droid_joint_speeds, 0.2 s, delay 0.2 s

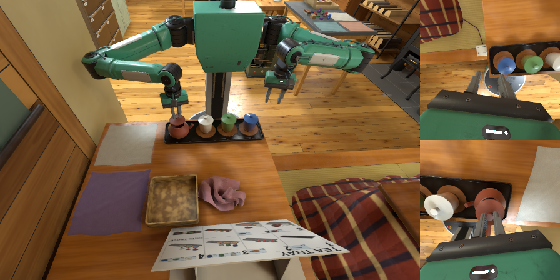R joints 72 61 -72 129 -96 97 -128, 439 -263 126, 0 0 -100, 25 -97 0, 16. L joints 89 43 -76 121 97 -102 64, 468 160 219, -1 0 -100, -26 -97 0, 40. Torso joints 522. Base. Camera 1104 -180 725, -64 7 -76, 9 100 2

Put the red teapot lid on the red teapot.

[-0.05, 0.00, -0.03, 0.01, -0.06, -0.04, 0.01, 0.91, 0.00, 0.00, 0.00, 0.00, 0.00, 0.00, 0.00, 0.63, 0.000, 0.000, 0.000, 0.00]
